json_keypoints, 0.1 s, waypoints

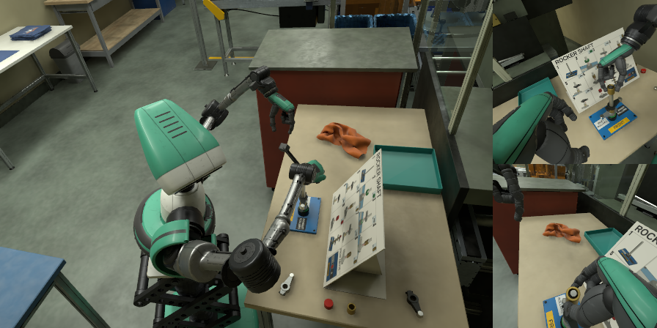R 486 47 1059, -25 43 -87, 87 50 -1, 10, tips 15 29 124, 15 65 126, 7 45 65, -10 42 57, -22 41 52. L 449 232 1144, -16 -30 -94, -87 49 0, 29, tips 15 -16 124, 15 -78 126, 6 -43 74, -10 -40 66, -21 -40 60. Base. Camera 293 -817 1922, 0 75 -66, 99 -10 -12
{"right": {"points": [515.9, -4.0, 1162.9, 472.6, 39.6, 1058.7, 498.7, 54.7, 1058.5], "thumb": [15.0, 29.5, 124.2], "index": [15.4, 64.6, 125.7], "middle": [6.7, 44.7, 64.6], "ring": [-10.4, 42.2, 57.2], "little": [-21.6, 41.5, 51.8]}, "left": {"points": [468.6, 268.6, 1256.1, 427.3, 244.0, 1143.4, 470.4, 220.0, 1143.6], "thumb": [15.3, -16.4, 124.5], "index": [15.2, -78.0, 125.7], "middle": [5.7, -43.5, 74.2], "ring": [-9.8, -40.3, 65.9], "little": [-20.9, -39.5, 59.8]}, "base": [0.0, 0.0, 0.000]}

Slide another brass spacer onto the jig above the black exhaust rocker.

{"right": {"points": [516.4, -3.3, 1142.7, 476.6, 42.1, 1038.6, 493.8, 52.3, 1038.3], "thumb": [16.0, 35.2, 122.9], "index": [16.2, 58.0, 124.3], "middle": [6.7, 44.8, 64.9], "ring": [-9.8, 43.2, 56.2], "little": [-20.9, 40.6, 52.1]}, "left": {"points": [468.7, 267.9, 1256.0, 427.3, 243.4, 1143.4, 470.5, 219.3, 1143.6], "thumb": [15.4, -16.1, 124.5], "middle": [6.7, -43.6, 73.6], "ring": [-9.9, -40.5, 66.0], "little": [-21.0, -39.1, 60.0]}, "base": [-0.2, 0.1, 0.001]}
